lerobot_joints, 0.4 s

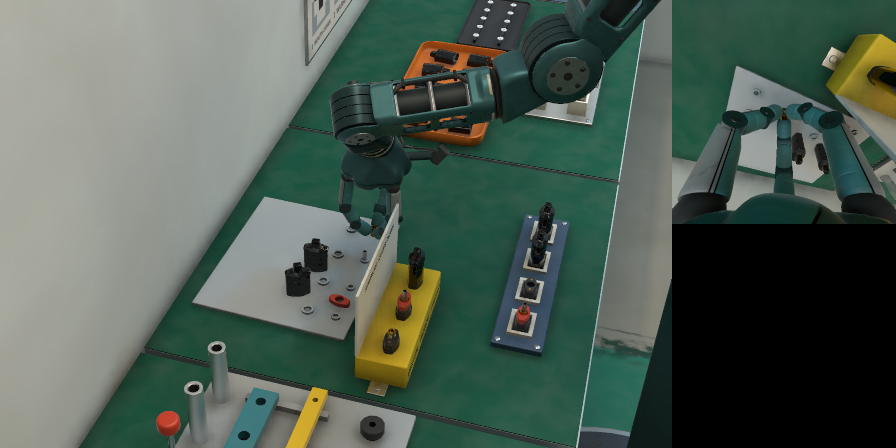R joints -66 24 57 -36 -99 -64, 298 336 59, 0 0 -100, -64 77 0, 7, tips 0 -11 152, 10 6 153, -10 6 153. Torso joints 828. Base. Camera -737 895 979, 71 -34 -62, -43 -90 0
{"j1.pos": -66.1, "j2.pos": 24.4, "j3.pos": 56.6, "j4.pos": -35.6, "j5.pos": -99.1, "j6.pos": -63.8, "grip.pos": 4, "thumb_x.pos": 0.0, "thumb_y.pos": -11.3, "thumb_z.pos": 152.2, "index_x.pos": 10.2, "index_y.pos": 5.9, "index_z.pos": 152.6, "middle_x.pos": -10.1, "middle_y.pos": 5.9, "middle_z.pos": 152.7, "t1.pos": 827.8, "forward.pos": 0.0, "left.pos": 0.0, "turn_left.pos": 0.0}

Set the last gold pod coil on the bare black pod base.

{"j1.pos": -66.0, "j2.pos": 21.6, "j3.pos": 72.3, "j4.pos": -37.7, "j5.pos": -109.3, "j6.pos": -72.1, "grip.pos": 0, "thumb_x.pos": 0.0, "thumb_y.pos": -9.2, "thumb_z.pos": 151.4, "index_x.pos": 6.6, "index_y.pos": 3.9, "index_z.pos": 151.8, "middle_x.pos": -6.5, "middle_y.pos": 3.8, "middle_z.pos": 151.8, "t1.pos": 827.8, "forward.pos": 0.1, "left.pos": 0.0, "turn_left.pos": 0.0}
